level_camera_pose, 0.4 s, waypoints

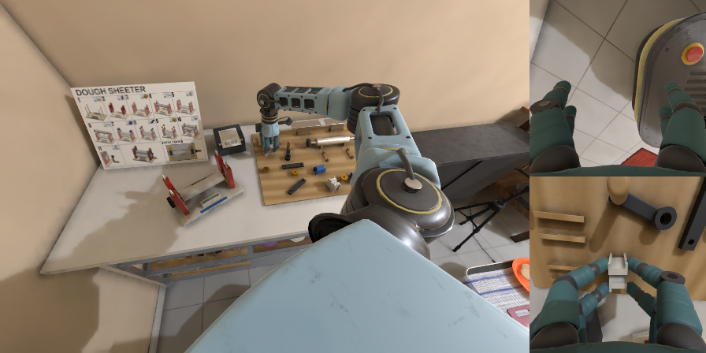R 18 510 563, 0 100 1, 27 1 -96, 18, tips 19 -17 131, 19 17 131, -19 17 131, -19 -17 131. L -237 981 -250, 0 100 0, 72 0 70, 112, tips 19 66 131, 19 -66 131, -19 -66 131, -19 66 131. Base. Head -44 52. Camera 1355, 0 78 62, 100 0 0
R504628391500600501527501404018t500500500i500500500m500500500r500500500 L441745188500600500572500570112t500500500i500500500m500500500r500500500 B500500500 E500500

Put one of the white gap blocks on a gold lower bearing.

R502614389500600501527501404003t500508497i500486495m500487495r500512496 L441745187500600500572500570112
